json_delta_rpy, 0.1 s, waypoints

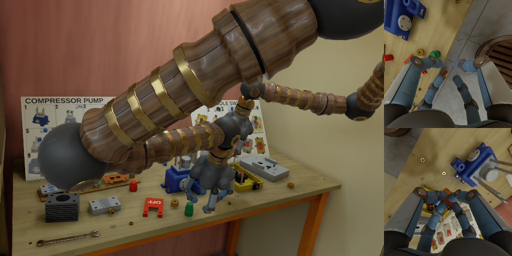R 604 -231 179, 25 1 -97, 93 -30 23, 22, tips 0 -19 177, 12 1 175, 0 23 179, -14 0 175. L 476 -2 110, 31 -19 -93, -56 -83 -2, 43, tips 0 31 178, 31 0 179, 0 -31 179, -31 0 179. Camera -85 634 601, 69 -66 -29, -66 -74 11

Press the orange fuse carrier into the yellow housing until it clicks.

{"right": {"position": {"x": 5.9, "y": -93.5, "z": -25.8}, "rotation": {"roll": -1.6, "pitch": 2.8, "yaw": 0.0}, "grip": 0.04, "thumb": {"thumb_x": 0.0, "thumb_y": 28.9, "thumb_z": -21.0}, "index": {"index_x": -25.0, "index_y": 1.0, "index_z": -18.0}, "middle": {"middle_x": 0.0, "middle_y": -45.3, "middle_z": -37.0}, "ring": {"ring_x": 27.0, "ring_y": 3.0, "ring_z": -19.0}}, "left": {"position": {"x": -0.1, "y": 0.3, "z": -0.2}, "rotation": {"roll": 0.3, "pitch": 0.1, "yaw": -0.3}, "thumb": {"thumb_x": 0.0, "thumb_y": 0.3, "thumb_z": 0.1}, "index": {"index_x": 0.4, "index_y": 0.0, "index_z": 0.2}, "middle": {"middle_x": 0.0, "middle_y": -0.4, "middle_z": 0.1}, "ring": {"ring_x": 0.1, "ring_y": 0.0, "ring_z": 0.2}}}
